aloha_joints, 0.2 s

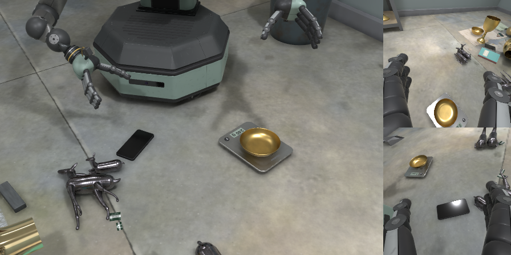R joints 10 34 -16 115 -66 -11 139, 478 -52 231, 28 81 -52, 91 -39 -12, 126, tips 0 -75 145, 23 74 147, 0 74 147, -23 74 147. L joints -6 145 -69 143 58 -20 -165, 429 494 445, 91 10 -40, 14 -99 6, 126, tips 0 76 145, 23 -74 147, 0 -74 147, -23 -74 147. Torso joints 72. Camera 1553 427 1016, -75 -15 -64, -19 98 0
[-0.100, 2.524, -1.213, 2.499, 1.010, -0.352, -2.881, 1.00, 0.000, 0.076, 0.145, 0.023, -0.074, 0.147, 0.000, -0.074, 0.147, -0.023, -0.074, 0.147, 0.178, 0.589, -0.275, 2.003, -1.159, -0.200, 2.431, 1.00, 0.000, -0.075, 0.145, 0.023, 0.074, 0.147, 0.000, 0.074, 0.147, -0.023, 0.074, 0.147, 0.072]

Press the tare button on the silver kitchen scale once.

[-0.112, 2.501, -1.192, 2.493, 0.992, -0.361, -2.804, 1.00, 0.000, 0.076, 0.145, 0.023, -0.074, 0.147, 0.000, -0.074, 0.147, -0.023, -0.074, 0.147, 0.179, 0.589, -0.275, 2.003, -1.159, -0.200, 2.431, 1.00, 0.000, -0.075, 0.145, 0.023, 0.074, 0.147, 0.000, 0.074, 0.147, -0.023, 0.074, 0.147, 0.072]
